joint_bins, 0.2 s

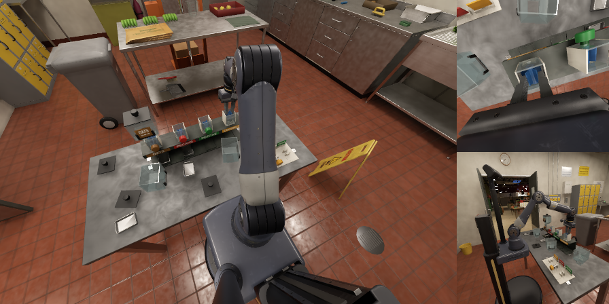R joints 16 45 64 5 73 -18, 577 -129 205, -3 9 -100, -1 100 9, 24. Torso joints 558. Base. Head -24 56. Camera 7 125 751, 51 -22 -83, -40 -92 0

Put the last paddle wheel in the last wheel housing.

128 131 131 128 122 128 43 128 128 128 128 128 128
